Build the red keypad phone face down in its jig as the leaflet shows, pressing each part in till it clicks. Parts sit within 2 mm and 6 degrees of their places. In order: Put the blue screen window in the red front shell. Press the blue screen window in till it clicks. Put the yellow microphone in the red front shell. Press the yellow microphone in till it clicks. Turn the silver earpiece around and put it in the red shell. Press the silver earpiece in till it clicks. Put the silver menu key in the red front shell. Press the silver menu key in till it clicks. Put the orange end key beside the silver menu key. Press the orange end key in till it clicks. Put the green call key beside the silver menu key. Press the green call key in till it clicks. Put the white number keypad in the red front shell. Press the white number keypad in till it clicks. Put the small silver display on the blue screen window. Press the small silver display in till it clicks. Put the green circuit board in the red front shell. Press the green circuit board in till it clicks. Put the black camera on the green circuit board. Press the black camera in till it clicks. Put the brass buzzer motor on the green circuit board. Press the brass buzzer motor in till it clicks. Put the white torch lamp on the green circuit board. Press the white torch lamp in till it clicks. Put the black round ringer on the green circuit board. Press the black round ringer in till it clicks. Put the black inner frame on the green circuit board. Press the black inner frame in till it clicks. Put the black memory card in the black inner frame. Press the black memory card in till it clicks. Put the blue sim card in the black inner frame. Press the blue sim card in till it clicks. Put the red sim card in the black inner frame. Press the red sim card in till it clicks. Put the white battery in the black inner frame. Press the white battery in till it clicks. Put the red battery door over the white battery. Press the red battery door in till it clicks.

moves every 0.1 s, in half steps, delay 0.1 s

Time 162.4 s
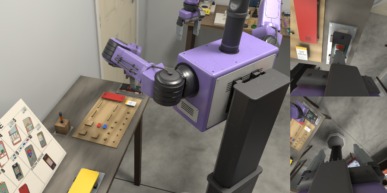C537 R554656569500600500582500558094e638597572 L490736575500600500528499596000e476642502

L500520500
hold
hold
hold
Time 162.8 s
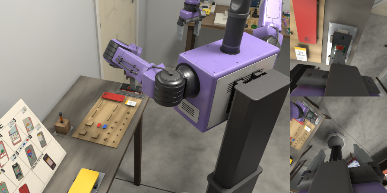C537 R554656568500600500582500558094e638597572 L490737575500600501528499596000e477642502

hold
L499508498
L499496498
L499486498
L500474500
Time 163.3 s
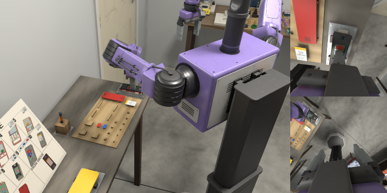C537 R554656569500600500582500558094e638597572 L490736575500600500528499596000e476641502

L502466499
L501462494
L489454475
L479444451498498501526
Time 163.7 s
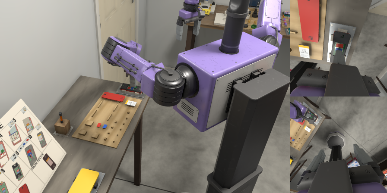C537 R554656569500600500582500558094e638597572 L490732575500600501528499596000e475639501

L467442428498486501500
L463446413500472500500
L464456410500460500500
L466462416500454500500
